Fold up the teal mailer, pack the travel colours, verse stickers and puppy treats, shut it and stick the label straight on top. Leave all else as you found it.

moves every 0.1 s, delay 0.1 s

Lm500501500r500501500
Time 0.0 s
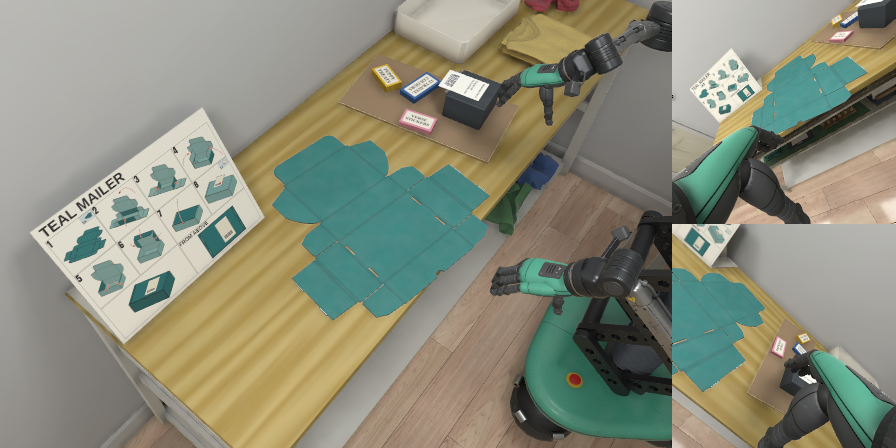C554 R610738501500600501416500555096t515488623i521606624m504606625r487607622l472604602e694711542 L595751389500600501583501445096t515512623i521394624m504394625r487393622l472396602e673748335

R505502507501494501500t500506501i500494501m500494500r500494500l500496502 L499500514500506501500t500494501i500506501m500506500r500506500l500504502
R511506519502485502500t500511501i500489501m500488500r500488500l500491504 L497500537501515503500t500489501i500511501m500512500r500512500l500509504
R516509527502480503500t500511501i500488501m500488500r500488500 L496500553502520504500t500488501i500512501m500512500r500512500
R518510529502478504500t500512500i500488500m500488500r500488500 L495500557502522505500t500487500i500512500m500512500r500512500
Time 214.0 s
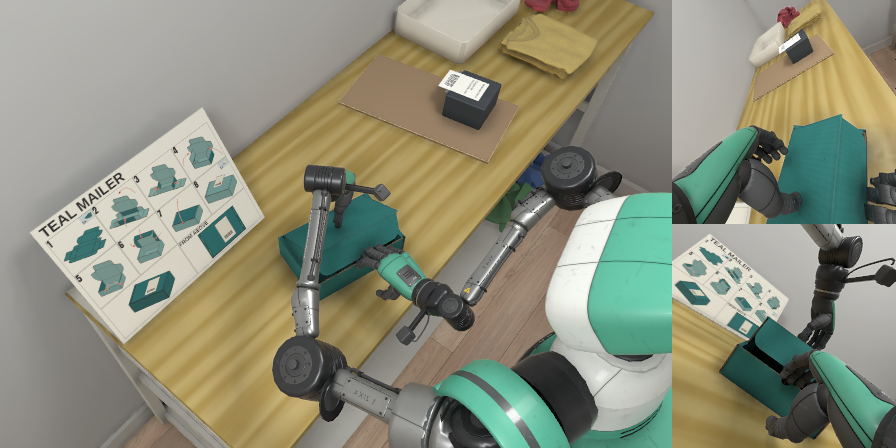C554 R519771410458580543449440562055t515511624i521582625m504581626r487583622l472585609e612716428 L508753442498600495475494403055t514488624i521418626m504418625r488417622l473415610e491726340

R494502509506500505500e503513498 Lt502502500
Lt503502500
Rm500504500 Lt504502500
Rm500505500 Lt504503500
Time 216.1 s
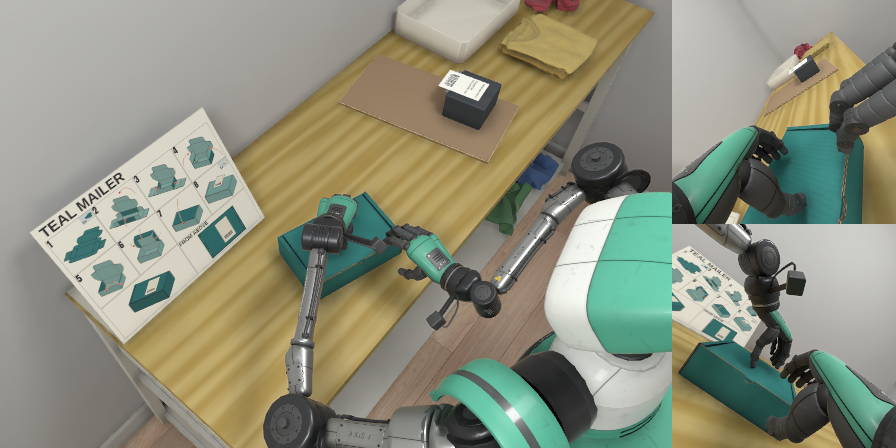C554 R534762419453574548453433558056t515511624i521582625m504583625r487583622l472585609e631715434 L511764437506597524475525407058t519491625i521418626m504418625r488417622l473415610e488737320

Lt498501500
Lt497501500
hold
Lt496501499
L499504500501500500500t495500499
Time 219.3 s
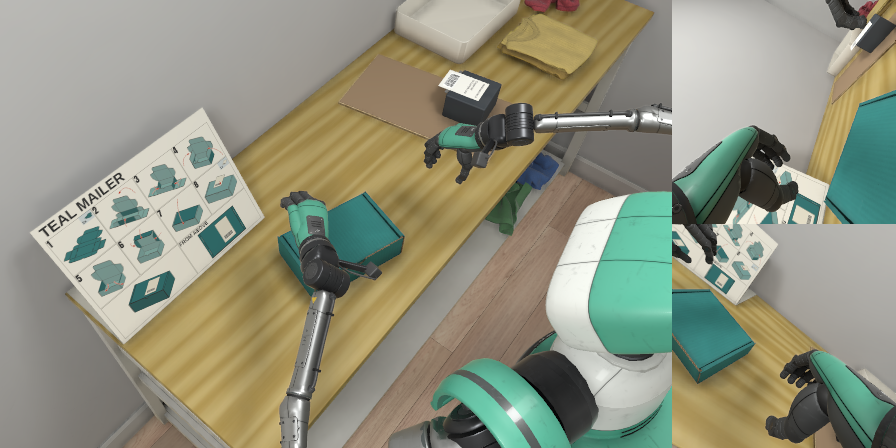C554 R561743461496600503421495561056t515511624i521582625m504582625r487583622l472585609e667684431 L487742427462575554489554417029t515475624i521431625m504431625r488430622l473427610e486734298

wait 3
B501499499
B504496496
L501500500 B508492492
B512487488
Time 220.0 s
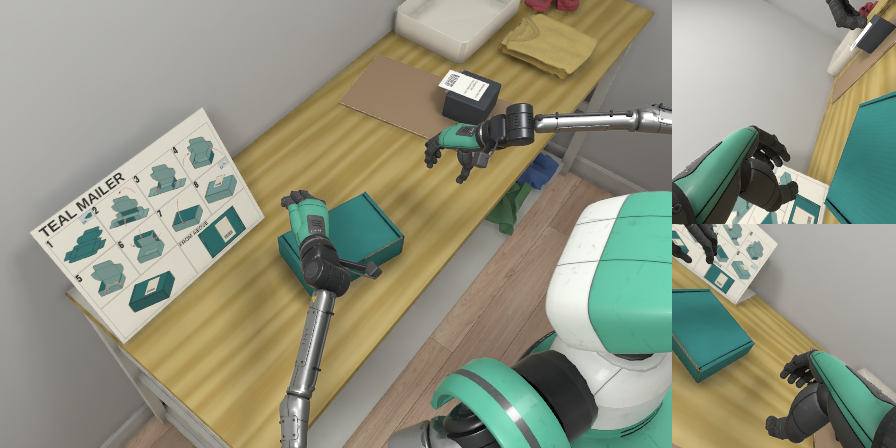C554 R562742463496600504422495562056t515511624i521582625m504582625r487583622l472585609e669684433 L488742428462575555489555417029t515475624i521431625m504431625r488430622l473428610e486734302

B517482484
R501501502 B521478480
B524475476
B527471473
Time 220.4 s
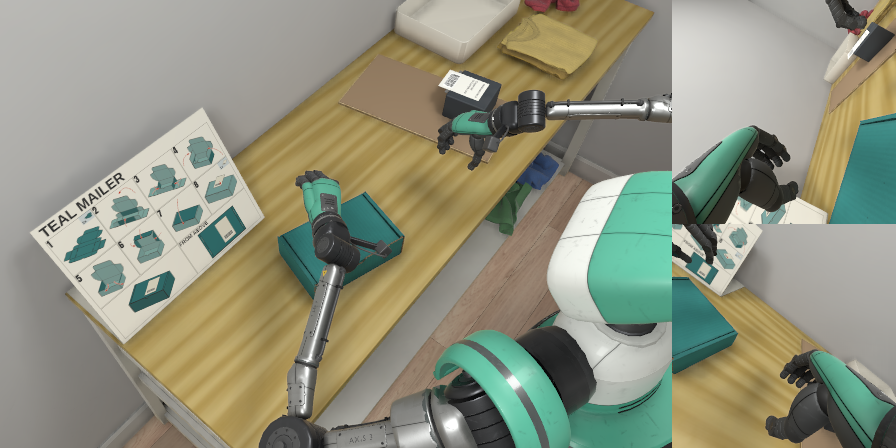C554 R573743476496600504425495566056t515511624i521582625m504582625r487583622l472585609e678684441 L497742446465575556484555418029t515475624i521431625m504431625r488430622l473427610e488734321

B530467470
B532464467
B534462465
B536460463
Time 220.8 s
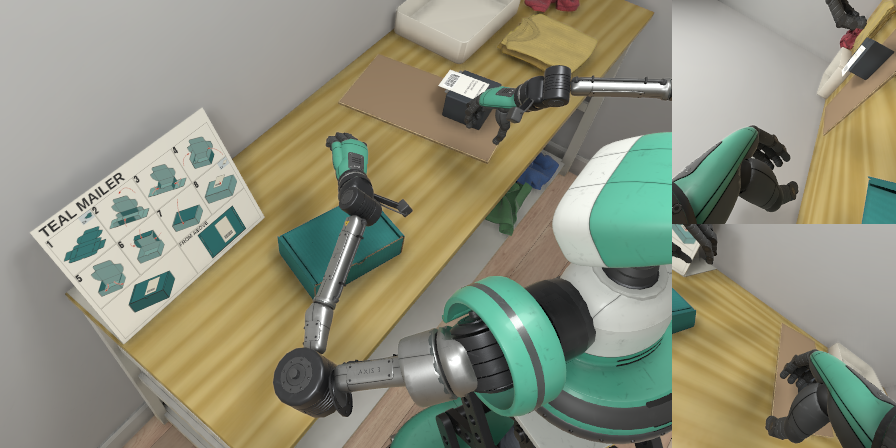C554 R593743497496600504431495573056t515511624i521582625m504582625r487583622l472585609e695684453 L514742474470575559477555420029t515475624i521431625m504431625r488430622l473427610e495734352

B538459462
B539457460
B540456460
B540456459
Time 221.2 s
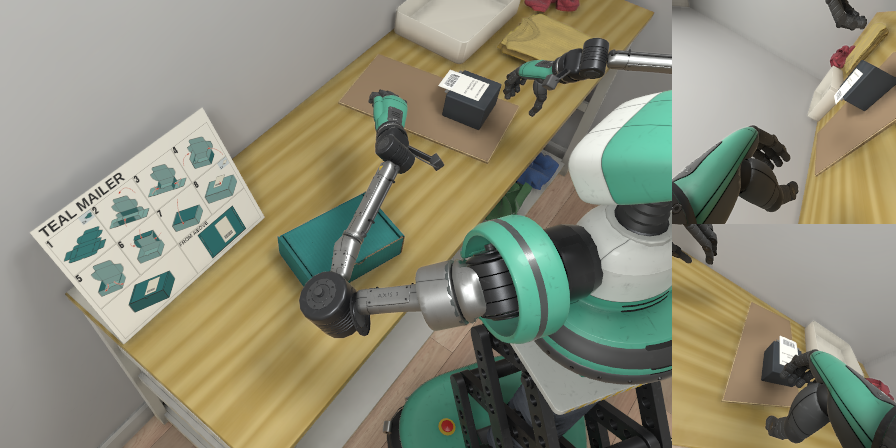C554 R620743521497600504440495580056t515511624i521582625m504582625r487583622l472585609e717684465 L539742507478575562467555423029t515475624i521431625m504431625r488430622l473427610e506734388

B540456460
B539457460
B537459462
B536460463
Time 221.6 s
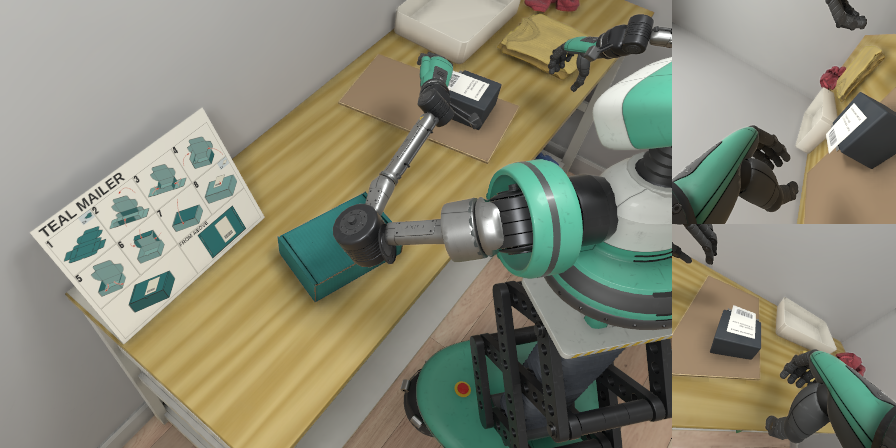C554 R652743542497600504451495587056t515511624i521582625m504582625r487583622l472585609e741684474 L570742538485575564458554427029t515475624i521431625m504431625r488430622l473427610e522734424

B534462465
B532465468
B529469471
B527472474
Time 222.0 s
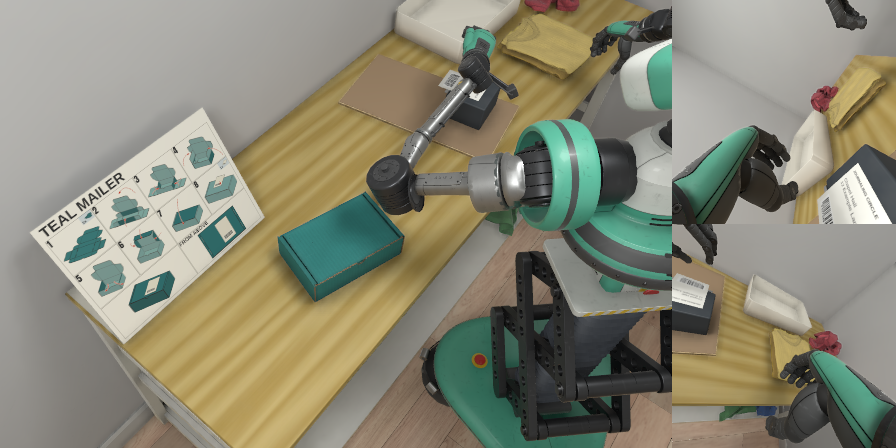C554 R680743557498600505460495591056t515511624i521582625m504582625r487583622l472585609e761684480 L599742561492575566451554432029t515475624i521431625m504431625r488430622l473427610e538734451

B523475477
B519479480
B516484484
B512488488
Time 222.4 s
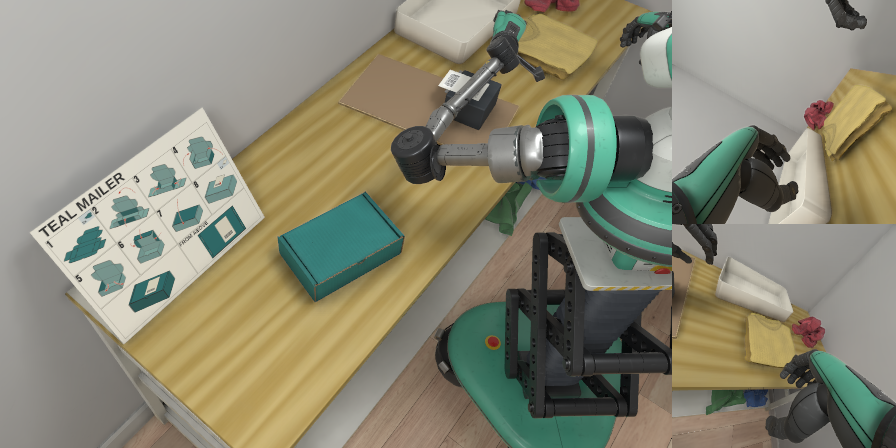C554 R699743564498600505466495594056t515511624i521582625m504582625r487583622l472585609e773684482 L618742574496575566446554435029t515475624i521431625m504431625r488430622l473427610e549735467

B507492493
B503496497
hold
hold
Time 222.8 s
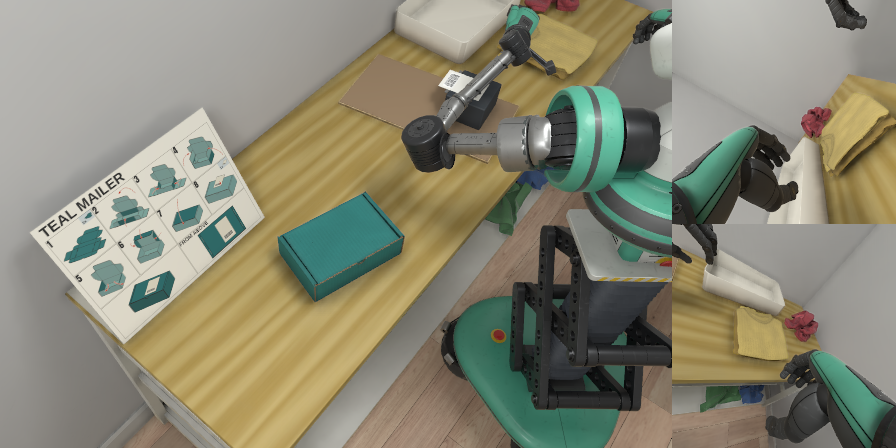C554 R705743566498600505468495594056t515511624i521582625m504582625r487583622l472585609e776684483 L624742578497575566445554436029t515475624i521431625m504431625r488430622l473427610e552734471

hold
hold
hold
hold
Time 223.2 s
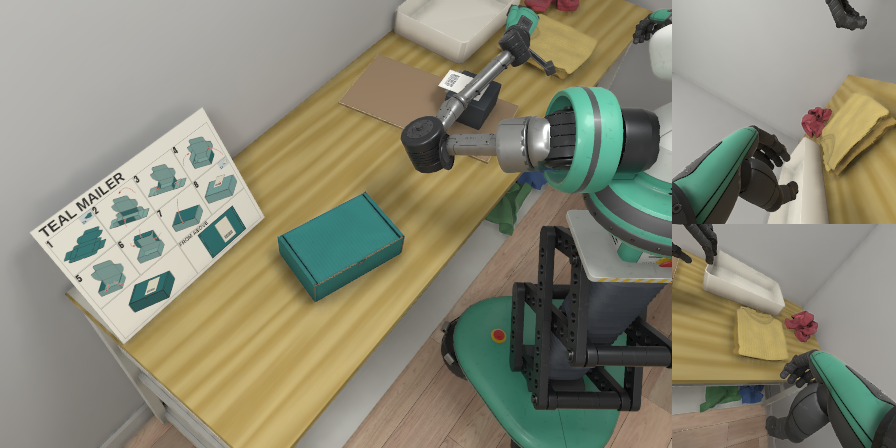C554 R704743566498600505468495594056t515511624i521582625m504582625r487583622l472585609e776684483 L623742578498575566445554436029t515475624i521431625m504431625r488430622l473428610e552734471

hold
hold
L500500501
L500500503501501499500
L500499506503502498500e499497501
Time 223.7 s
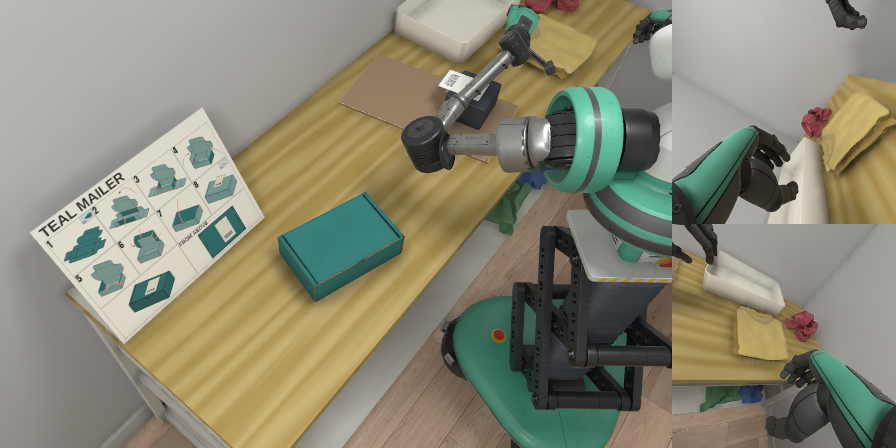C554 R704743566498600505468495594056t515511624i521582625m504582625r487583622l472585609e776684483 L624742578498575567445555437029t515475624i521431625m504431625r488430622l473427610e552735471

L499499509504503498500e498495501
L499498511505504497500e498495502
L498498513506505496500e498494502
L497499514507507496500e497493502
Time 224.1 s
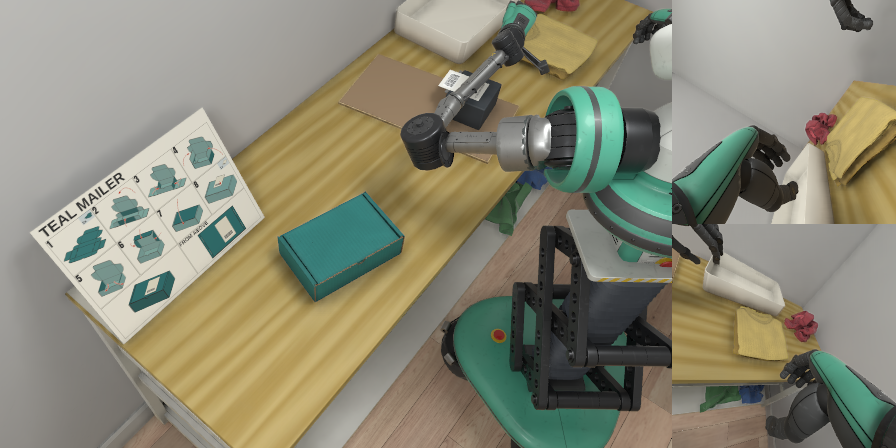C554 R704743566498600505468495594056t515511624i521582625m504582625r487583622l472585609e776684483 L623741583506570572444562444029t515475624i521431625m504431625r488430622l473427610e551732471

L495498515508508495500e497491503
L493499514508509495500e496491503
L490498512508511495500e496490502
L487499509508512496500
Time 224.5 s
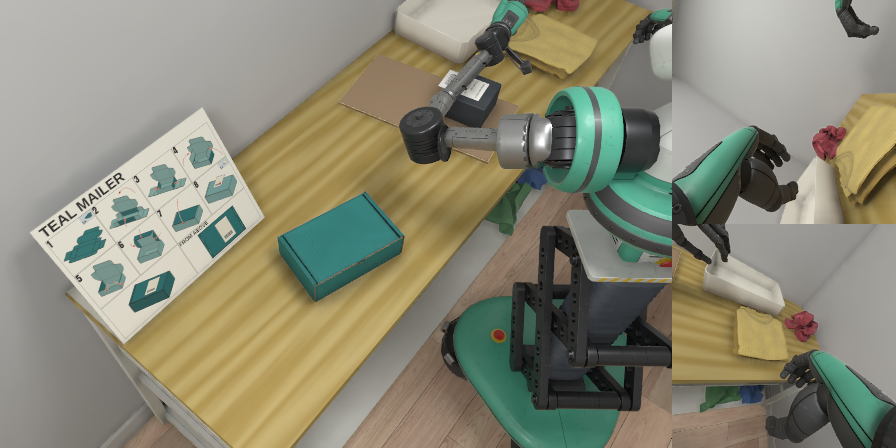C554 R704743566498600505468495594056t515511624i521582625m504582625r487583622l472585609e776684483 L621741589521560577442571460029t515475624i521431625m504431625r488430622l473428610e550728473

L484499506509512496500e496489501
L480500502508514496500e497492501
L477501497507515497500e496490501
L474501492506515498500e495487500
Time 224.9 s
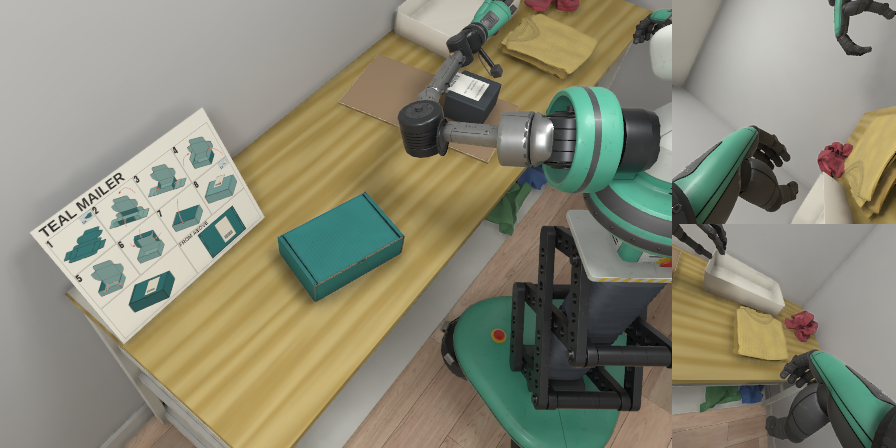C554 R704743566498600505468495594056t515511624i521582625m504582625r487583622l472585609e776684483 L614741590539549578440578481029t515475624i521431625m504431625r488430622l473428610e548724473

L471501487505516498500e496489500
L469501482504517498500e496489500
L467501478503516499500e496489499
L465501475502516500500e496489498
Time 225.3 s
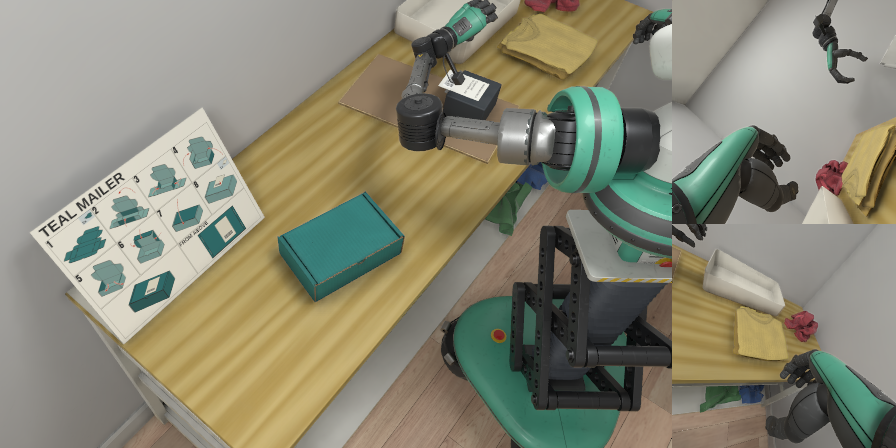C554 R704743566498600505468495594056t515511624i521582625m504582625r487583622l472585609e776684483 L601741583558543569440580500029t515475624i521431625m504431625r488430622l473428610e546719472

L465500472501515500500e496490498
L466501471499514501500e497492498
L468499471499514501500e498492498
L470500471498513501500e498493499
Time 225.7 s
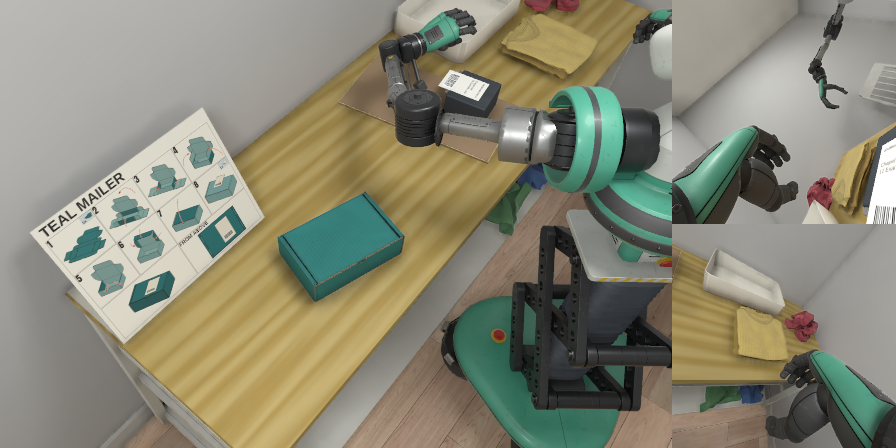C554 R704743566498600505468495594056t515511624i521582625m504582625r487583622l472585609e776684483 L586742570570544556440579513029t515475624i521431625m504431625r488430622l473428610e544715471

L473499473498511501500e498495498
L477498477498509501500e499495497
L482498480498507501500e498496500
L487499485499505500500
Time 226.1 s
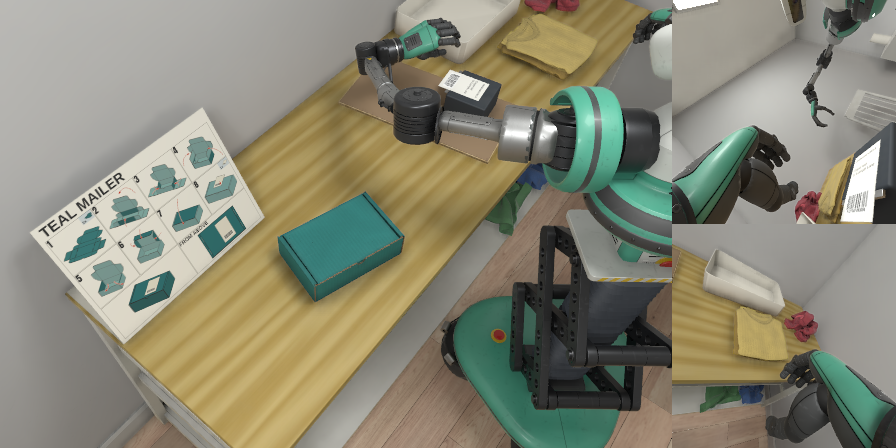C554 R704743566498600505468495594056t515511624i521582625m504582625r487583622l472585609e776684483 L575741559576546545441579519029t515475624i521431625m504431625r488430622l473428610e543712470

L492499491499504500500
L496499496
hold
hold
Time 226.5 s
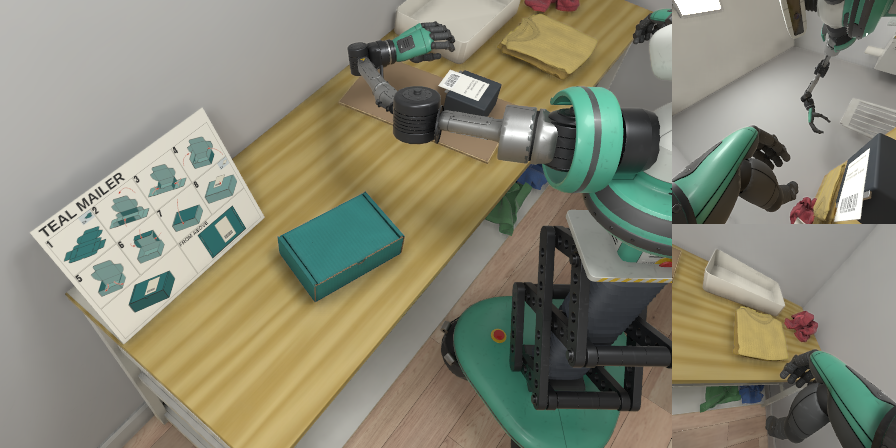C554 R704743566498600505468495594056t515511624i521582625m504582625r487583622l472585609e776684483 L573741557578547541442579520029t515475624i521431625m504431625r488430622l473428610e543712470

hold
L501511500
L501523501
L501528502
L500527503
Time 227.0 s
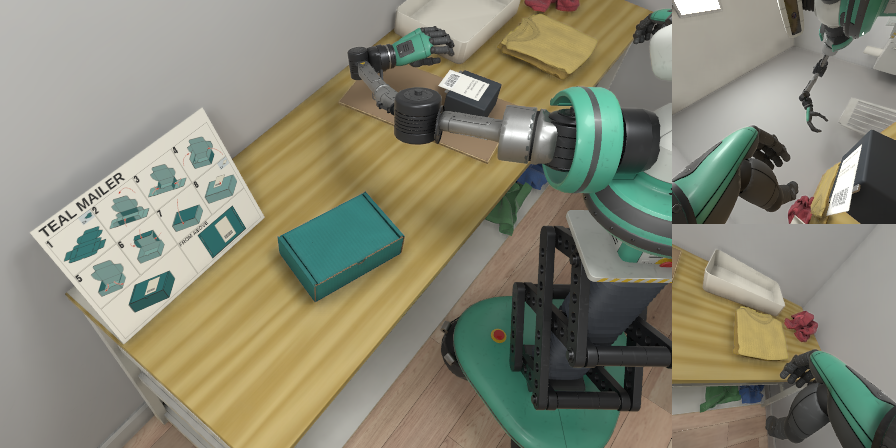C554 R704743566498600505468495594056t515511624i521582625m504582625r487583622l472585609e776684483 L573748557578547541442579520029t515475624i521431625m504431625r488430622l473428610e545716473

L501527502500501500500
L502527502
L503527503
L503525504
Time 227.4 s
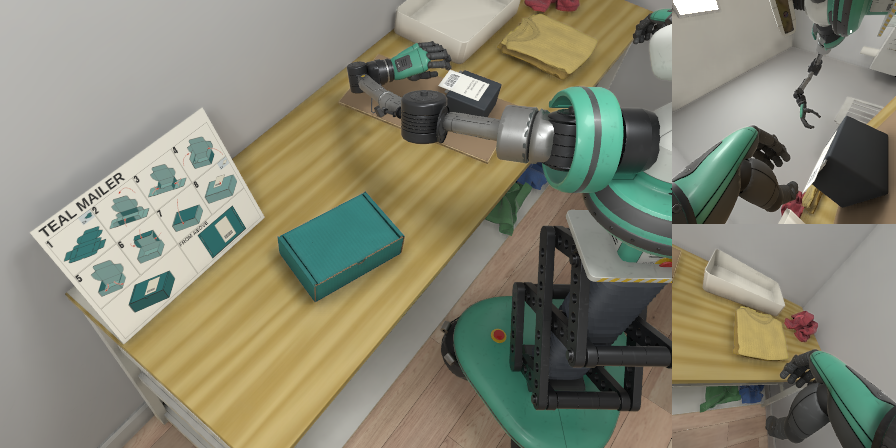C554 R704743566498600505468495594056t515511624i521582625m504582625r487583622l472585609e776684483 L574759558579546541443579521029t515475624i521431625m504431625r488430622l473428610e551723479

L502515502
L501505501
L500500500500500501500
hold
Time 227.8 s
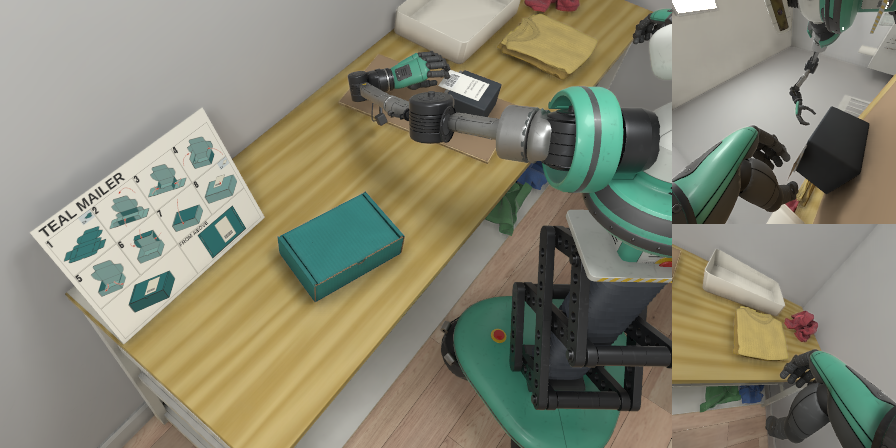C554 R704743566498600505468495594056t515511624i521582625m504582625r487583622l472585609e776684483 L575765559579546541442579521029t515475624i521431625m504431625r488430622l473428610e554725482

hold
L504502499
L508504498
L508502497
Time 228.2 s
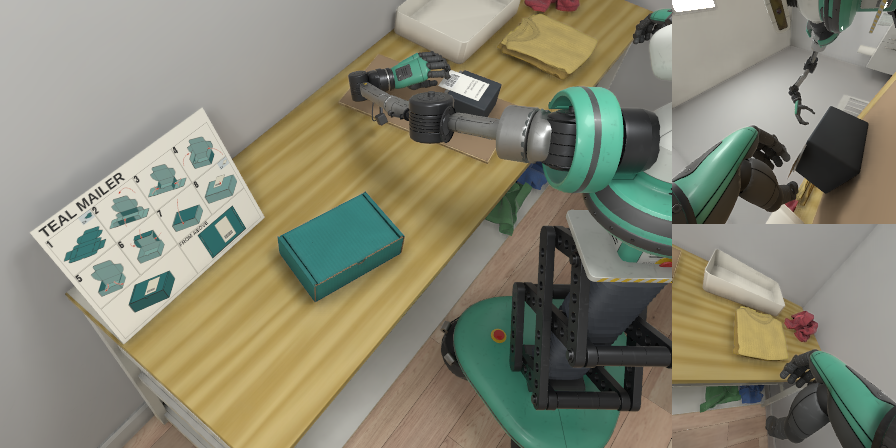C554 R704743566498600505468495594056t515511624i521582625m504582625r487583622l472585609e776684483 L576766559578547541442579521029t515475624i521431625m504431625r488430622l473428610e553725480

L507500497
L507499498
L506499498
L504499499
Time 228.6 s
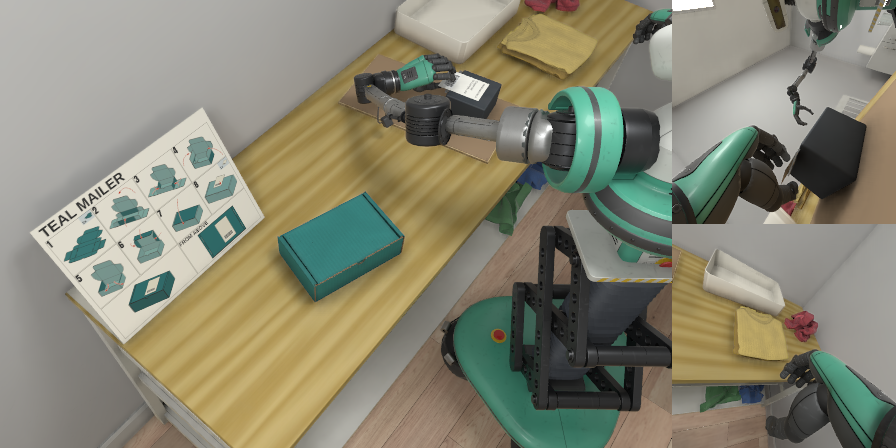C554 R704743566498600505468495594056t515511624i521582625m504582625r487583622l472585609e776684483 L579766558578547541442579521029t515475624i521431625m504431625r488430622l473428610e551724478

hold
hold
hold
Lt499496501i501503501m499503501
Lt500495500i501503500
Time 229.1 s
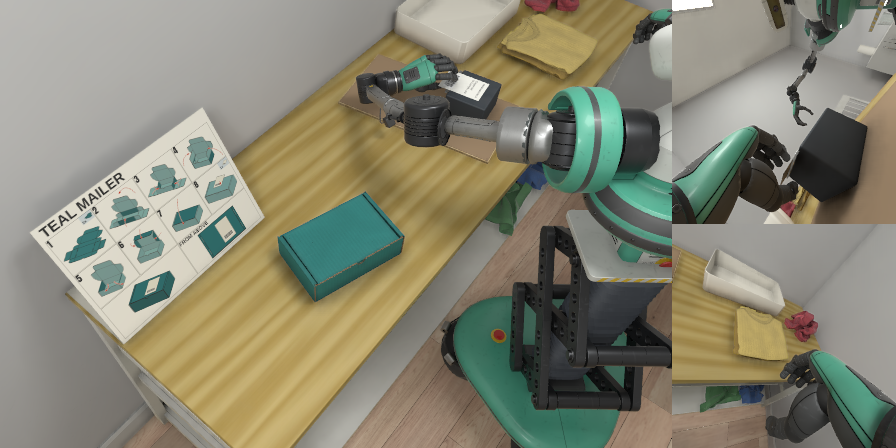C554 R704743566498600505468495594056t515511624i521582625m504582625r487583622l472585609e776684483 L580766558578547541442579521028t515475625i521431626m504431626r488430622l473428610e551724478

Lt500494500i501503500m500503500
Lt501493499i500502500m501504499
Lt501493499i500502500m501504499
Lt501493499i500502500m500504499
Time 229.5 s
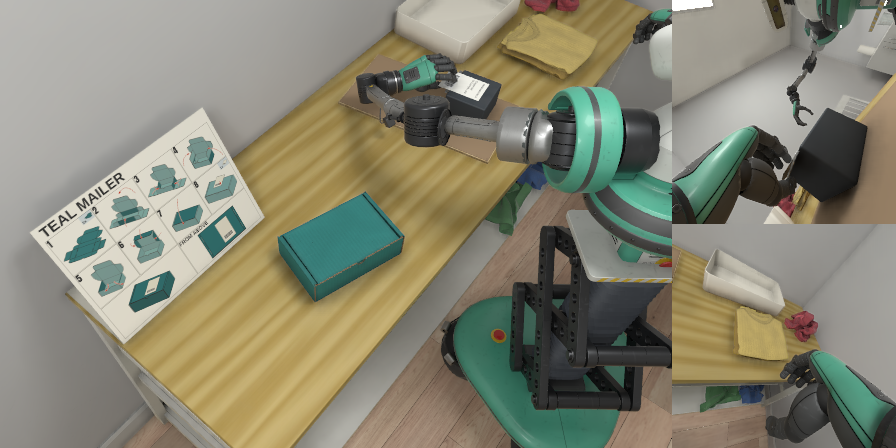C554 R704743566498600505468495594056t515511624i521582625m504582625r487583622l472585609e776684483 L580766558578547541442579521016t516466624i522435626m504436626r488430622l473428610e551724478

Lt501494499i500502500m500504499
Lt501494499i500502500m500504499
Lt501494499i500502500m500504499
Li500503500m500504499
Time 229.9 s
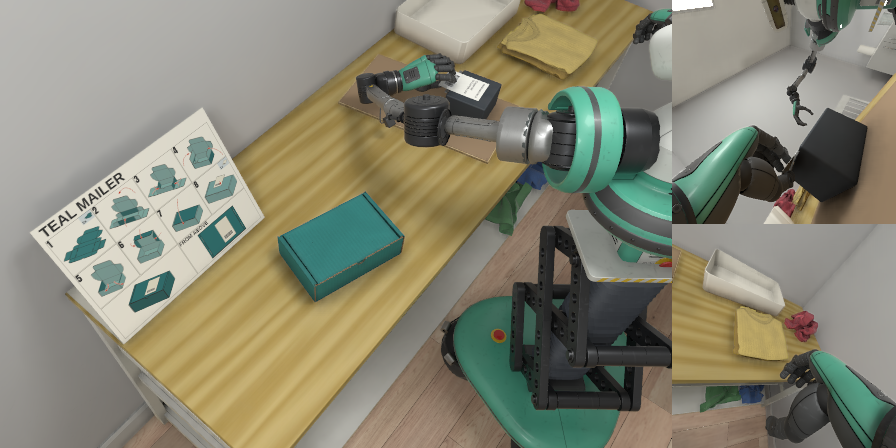C554 R704743566498600505468495594056t515511624i521582625m504582625r487583622l472585609e776684483 L580766558578547541442579521005t517459623i522437626m504441624r488430622l473428610e551724478

Lm500504499
Li500503500m500504499
Lt499497500i499504499m500504499
L499497500t499495499m500504499
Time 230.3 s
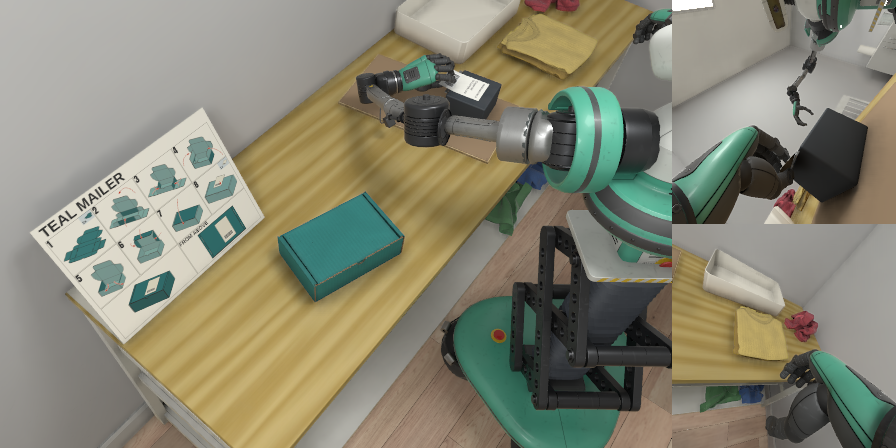C554 R704743566498600505468495594056t515511624i521582625m504582625r487583622l472585609e776684483 L580766558578547541442579521001t517458623i522438626m504446623r488430622l473428610e551724478

L499495501t498494499m501504499
L499493501t498493498m501504498
L499492500t498495498m501505497
L499492500t498500499
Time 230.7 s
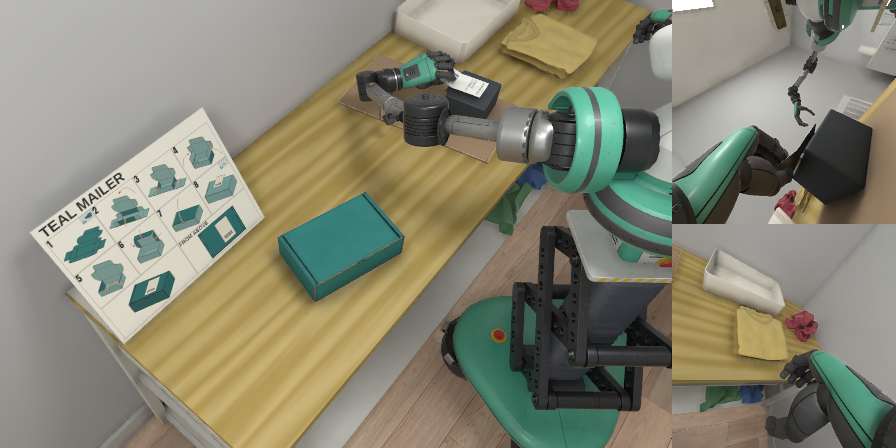C554 R704743566498600505468495594056t515511624i521582625m504582625r487583622l472585609e776684483 L579763558578547541442579521000t516455623i521440626m505447623r488430622l473428610e550723477

L500493500t497504500m500505497
L500496500
Lt498499500m500502500
Lt499495499i500501500
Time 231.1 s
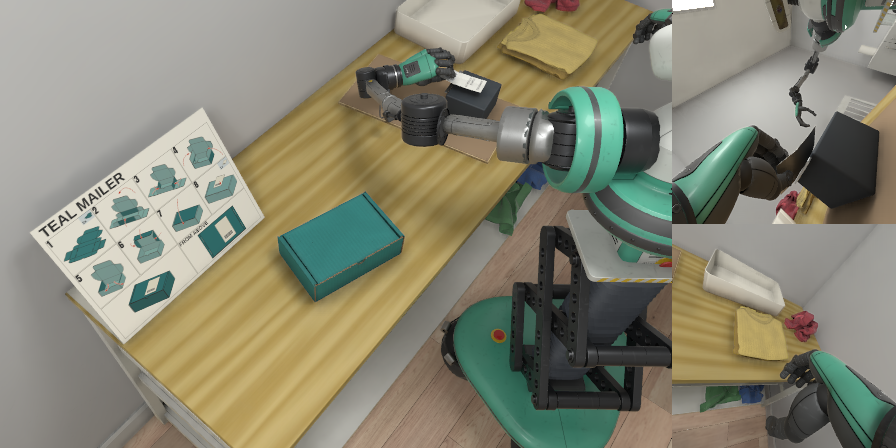C554 R704743566498600505468495594056t515511624i521582625m504582625r487583622l472585609e776684483 L579761558578547541442579521000t514460624i521441625m505450621r488430622l473428610e549722476

Lt500492498i500502500m499500501
Lt500491497i500504499m499495502
Li500505498
Lm500496501
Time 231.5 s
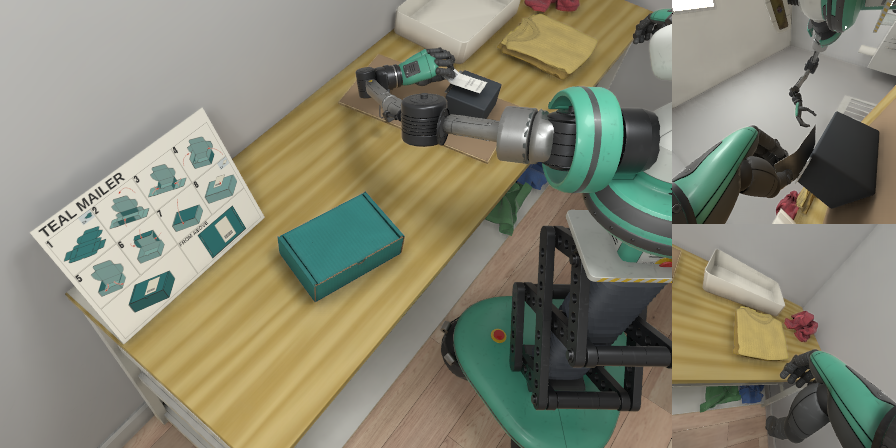C554 R704743566498600505468495594056t515511624i521582625m504582625r487583622l472585609e776684483 L579761558578547541442579521000t514456623i521443625m503445624r488430622l473428610e549722476

Lt499495498m501497500
Lt499497499m501500500
Lt500499499m501503498
Lt500501500m501504499
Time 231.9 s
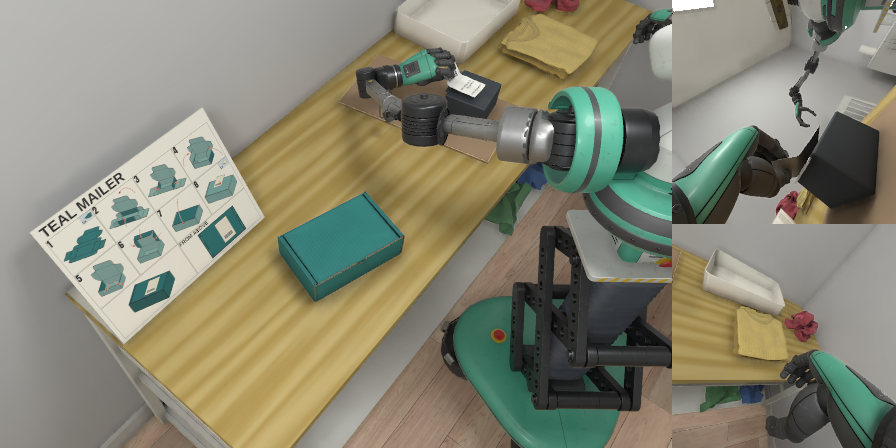C554 R704743566498600505468495594056t515511624i521582625m504582625r487583622l472585609e776684483 L579761558578547541442579521000t513456623i521444624m504442625r488430622l473428610e549722476

hold
hold
Lm499502500
Lt501498500m499503499
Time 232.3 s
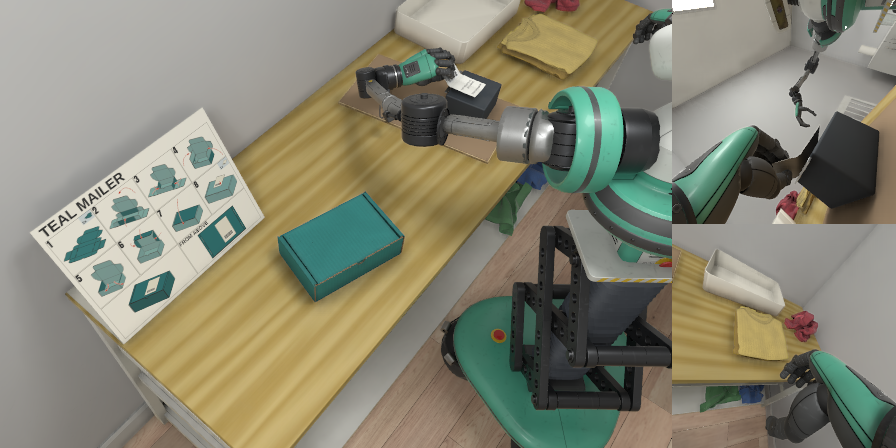C554 R704743566498600505468495594056t515511624i521582625m504582625r487583622l472585609e776684483 L579761558578547541442579521000t513457623i521445624m505444624r488430622l473428610e549722476

Lt501496499m499503498
Lt502495498
L500498500t502496498
L498491501m501502499
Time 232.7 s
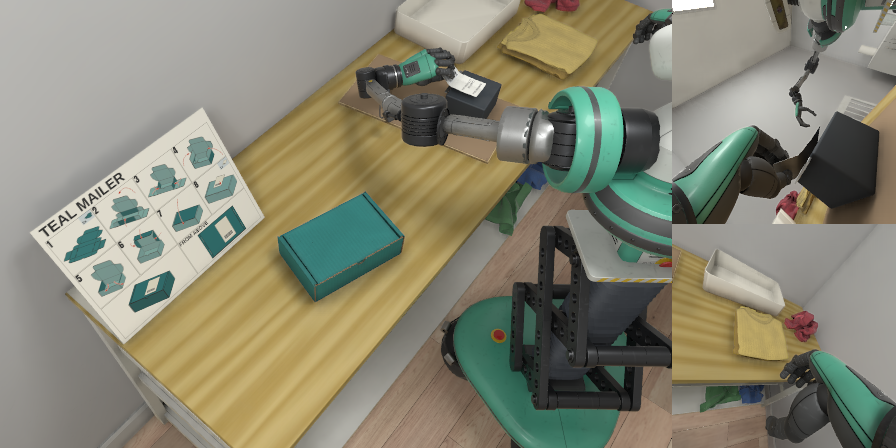C554 R704743566498600505468495594056t515511624i521582625m504582625r487583622l472585609e776684483 L579761558578547541442579521000t514457623i521444624m504445624r488430622l473428610e549722476

L497483501
L498480501
L498479501
L498479501
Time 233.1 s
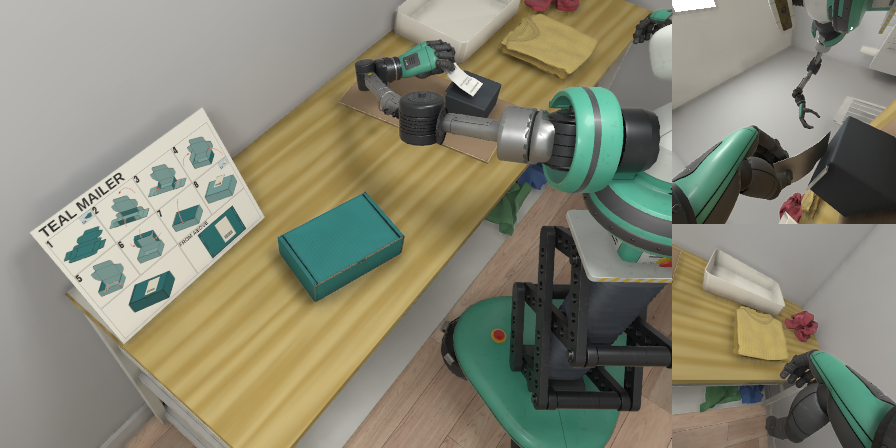C554 R704743566498600505468495594056t515511624i521582625m504582625r487583622l472585609e776684483 L578754558578547541442579521000t514457623i521444624m505445623r488430622l473428610e547718474

L500479501500499499500e494488496
L506477501502497496500
L514474501504494494500
L517472501505493493500
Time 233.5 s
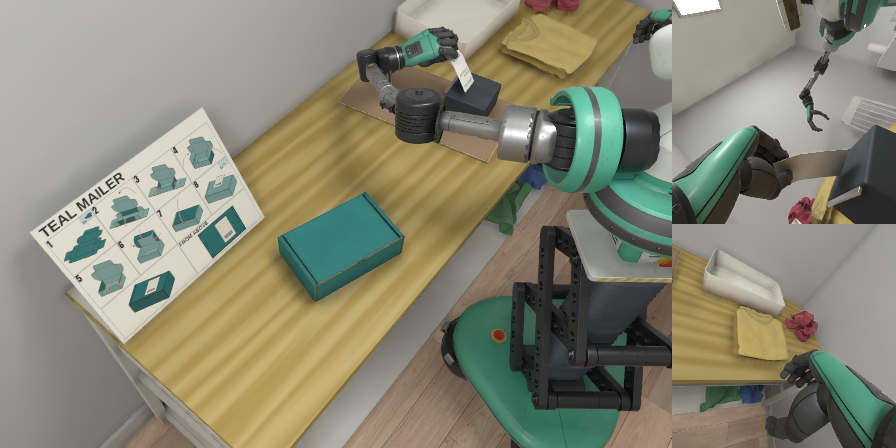C554 R704743566498600505468495594056t515511624i521582625m504582625r487583622l472585609e776684483 L581743559578542546445581520000t514457623i521444624m505445623r488430622l473428610e543714470

L516473501505494493500
L510484501503496495500
L504495500
hold
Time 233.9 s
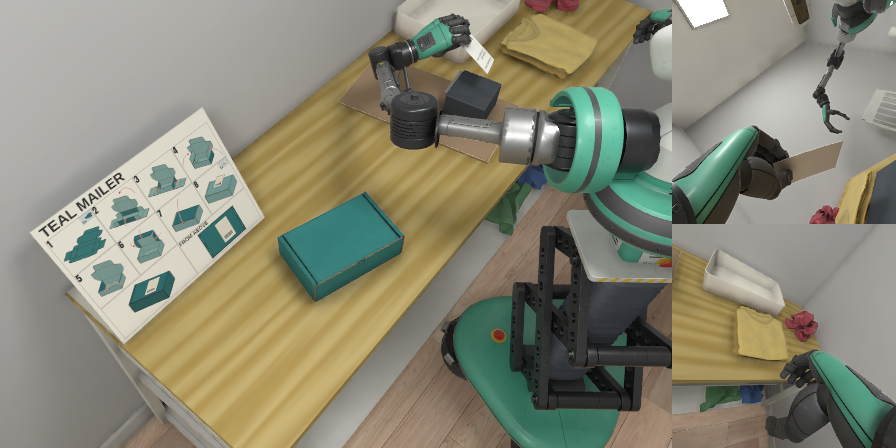C554 R704743566498600505468495594056t515511624i521582625m504582625r487583622l472585609e776684483 L586736560578535552449584520000t514457623i521444624m505445623r488430622l473428610e541712465

hold
L523498504503493499500
L548497509505485498500
L558497509506482498500
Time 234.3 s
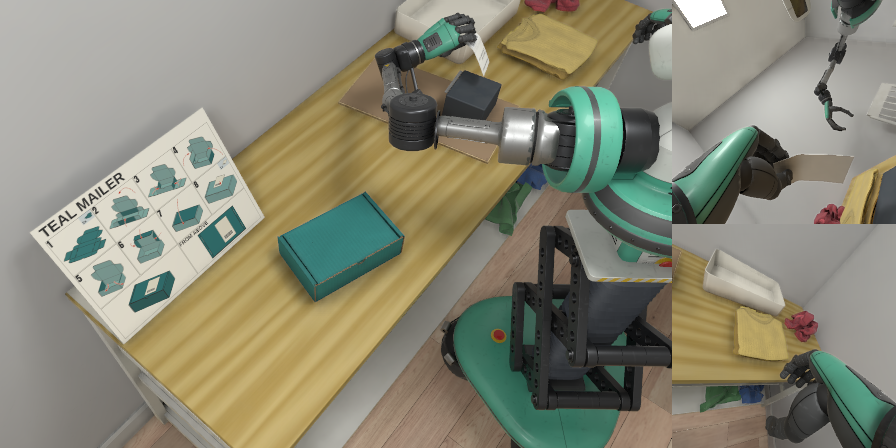C554 R704743566498600505468495594056t515511624i521582625m504582625r487583622l472585609e776684483 L595735562573531561449584518000t514457623i521444624m505445623r488430622l473428610e540711462

L558498509506481498500
L558498509506481498500
L558499509505482498500
L558500509505482498500e511524515
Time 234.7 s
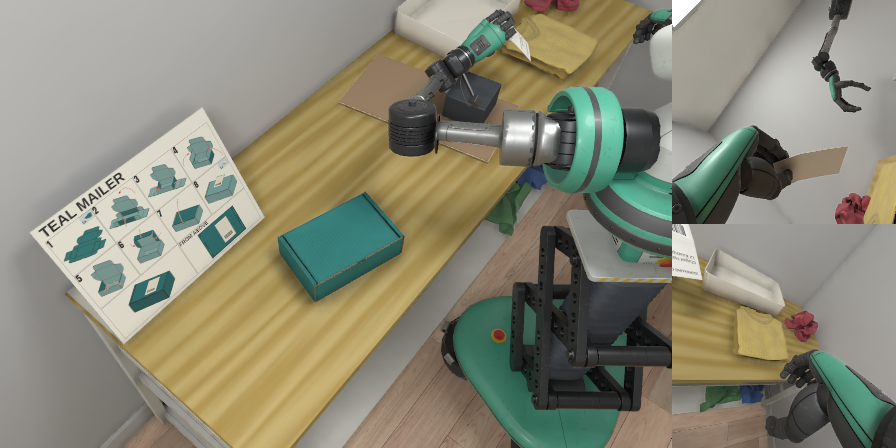C554 R704743566498600505468495594056t515511624i521582625m504582625r487583622l472585609e776684483 L619734567554523581448585511000t514457623i521444624m505445623r488430622l473428610e541715463

L559500509505482499500e517533519
L558501509503482500500e525545519
L555503509502483501500e534554517
L553504509501483502500e542553518
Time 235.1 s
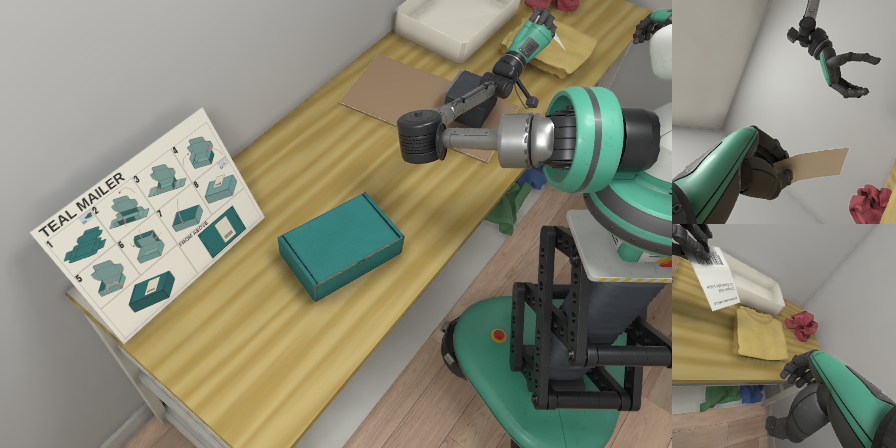C554 R704743566498600505468495594056t515511624i521582625m504582625r487583622l472585609e776684483 L642733572531519593447585501000t514457623i521444624m505445623r488430622l473428610e551733471

L554504509499483503500e549549519
L556505509498483504500
L557508510496482505500
L559508511495481506500
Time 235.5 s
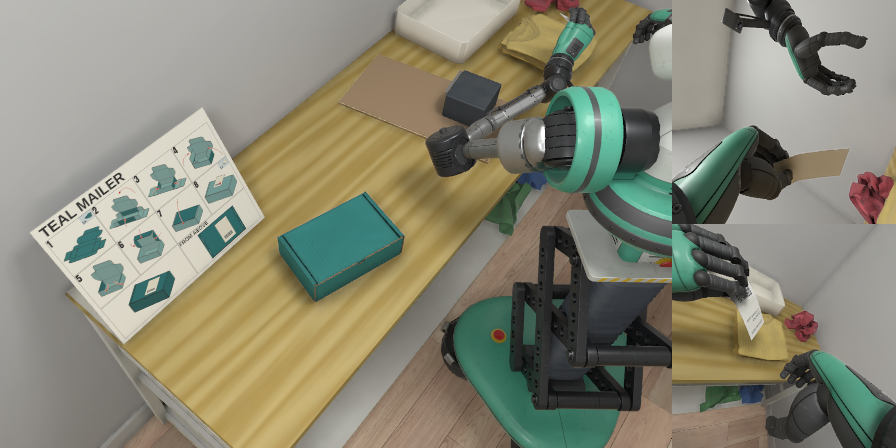C554 R704743566498600505468495594056t515511624i521582625m504582625r487583622l472585609e776684483 L664736577505522597445582484000t514457623i521444624m505445623r488430622l473428610e575750481

L560509511495482506500
L545506507496487505500
L521503502498494502500
hold
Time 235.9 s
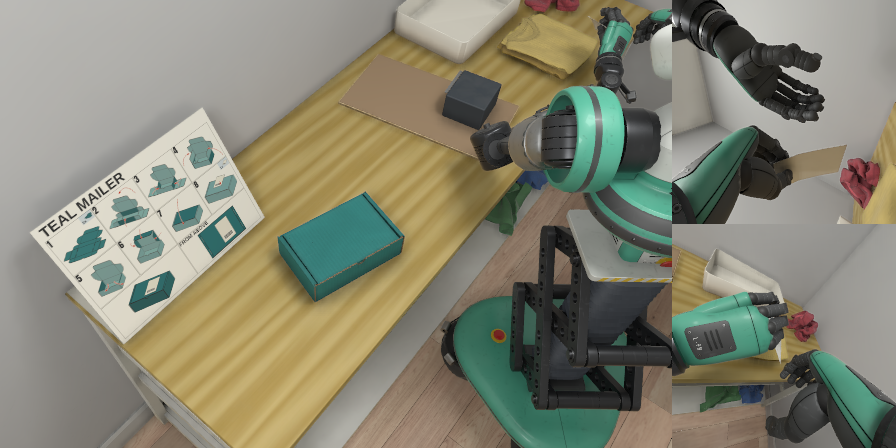C554 R705743566498600505468495594056t515511624i521582625m504582625r487583622l472585609e776684483 L682738580486527595444577470000t514457623i521444624m505445623r488430622l473428610e597754488

L499500500500500500500
L500499500
B500500502
B500500507
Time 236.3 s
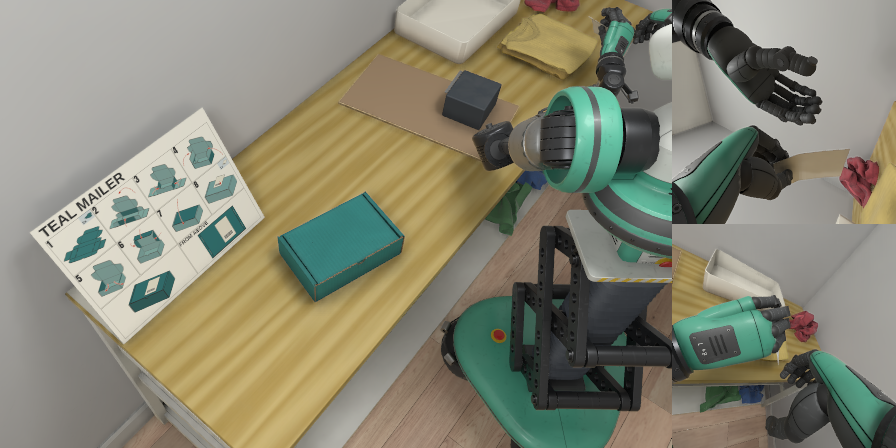C554 R704743566498600505467495594056t515511624i521582625m504582625r487583622l472585609e776684483 L681738580485527595444577469000t514457623i521444624m505445623r488430622l473428610e597754488

B499501514
B498501521
B498501528
B498502535
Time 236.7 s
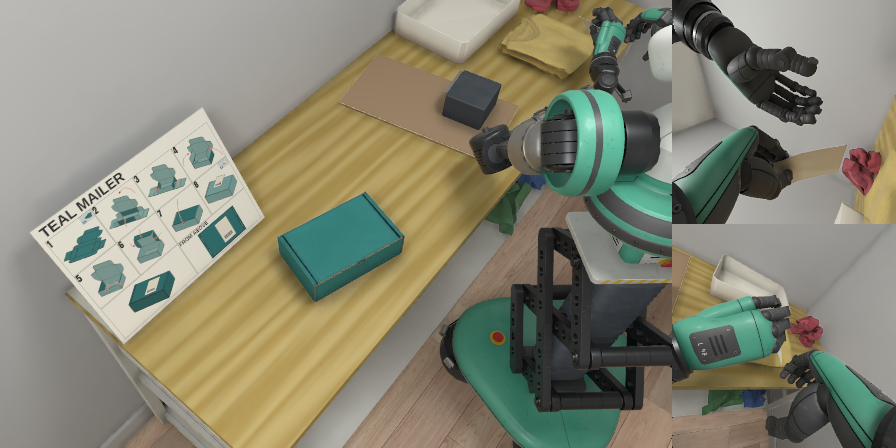C554 R695743568498600505462495592056t515511624i521582625m504582625r487583622l472585609e772684489 L672738580480527594446577466000t514457623i521444624m505445623r488430622l473428610e594754484

L500500500 B497502541
B497502547
B497503553
B496503559
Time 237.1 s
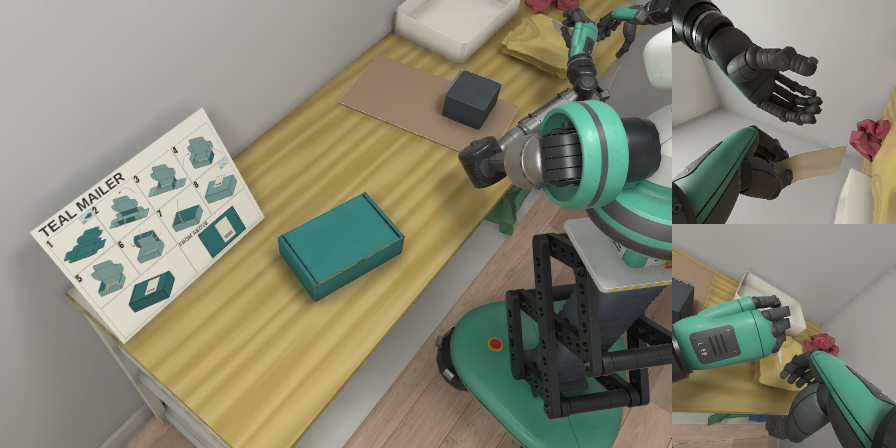C554 R675743569497600505449495586056t515511624i521582625m504582625r487583622l472585609e762684502 L649738578467527590451577459000t514457623i521444624m505445623r488430622l473428610e585754472

B495503564
B495503568
B496503572
B495503576
